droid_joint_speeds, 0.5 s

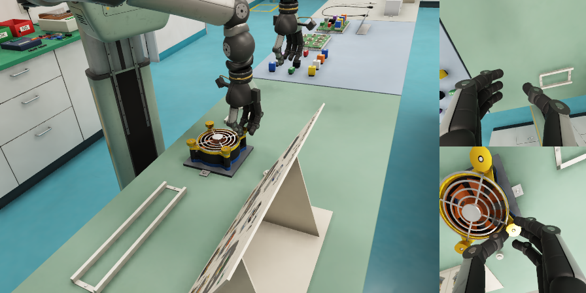R joints 95 -4 -113 79 -66 10 77, 508 77 78, -1 3 -100, -12 99 3, 16, tips 0 -15 144, 23 11 145, 0 18 147, -23 4 143. L joints 130 80 -133 129 -83 4 -128, 370 394 162, -1 -2 -100, 10 -99 2, 34, tips 0 27 145, 23 -25 147, 0 -25 147, -23 -25 146. Torso joints 752. Base. Camera 1149 -474 573, -68 49 -54, 62 78 -8

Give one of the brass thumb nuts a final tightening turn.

[0.00, 0.00, 0.00, 0.00, 0.00, 0.00, 0.00, 0.79, 0.000, -0.045, 0.014, 0.000, 0.026, 0.005, 0.000, 0.042, 0.010, 0.000, 0.018, 0.001, 0.00, 0.00, 0.00, 0.00, 0.00, 0.00, 0.00, 0.73, 0.000, 0.000, 0.000, 0.000, 0.000, 0.000, 0.000, 0.000, 0.000, 0.000, 0.000, 0.000, 0.000, 0.000, 0.000, 0.000]
